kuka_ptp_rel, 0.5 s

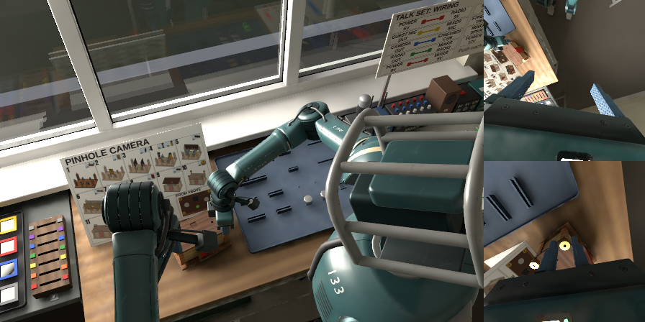R joints 57 50 -82 100 -114 77 -150, 430 -237 100, 1 0 -100, -38 93 0, 27. L joints 122 34 -79 93 -60 115 -112, 390 147 566, 0 0 -100, 0 100 0, 110. Torso joints 500. Base. Camera 171 393 1226, 19 -60 -77, -96 -28 -2

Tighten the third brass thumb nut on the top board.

R: PTP_REL {A1 -0.02, A2 0.05, A3 0.02, A4 -0.03, A5 0.15, A6 -0.16, A7 -1.07}
R: GRIP(0.0)
